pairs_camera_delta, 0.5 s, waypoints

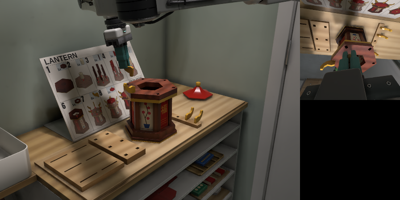R -86 -120 1043, 17 93 32, 39 -36 85, 7. Base. Camera 527, -1 -93 -38

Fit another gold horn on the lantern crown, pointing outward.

position x=-19 y=+20 z=-4 rotation rx=-1.0 ry=-10.0 rz=-5.7 grip=-7 | base forward=+0 left=+0 turn_left=+0.0
